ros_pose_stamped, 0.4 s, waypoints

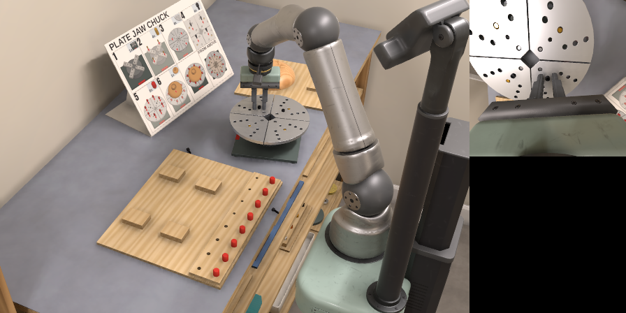R 442 -321 100, 0 0 -100, 92 39 0, 16. Base. Camera -130 1112 1205, 32 -70 -65, -91 -42 0
pose: {position: {x: 0.4420, y: -0.3207, z: 0.0996}, orientation: {x: -0.553, y: -0.833, z: 0.003, w: 0.000}}
gripper: {position: 0.0165}
base: {forward: 0.0000, left: 0.0000, turn_left: 0.000}

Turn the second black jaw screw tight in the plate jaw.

pose: {position: {x: 0.4412, y: -0.3210, z: 0.0996}, orientation: {x: -0.161, y: -0.987, z: 0.000, w: 0.002}}
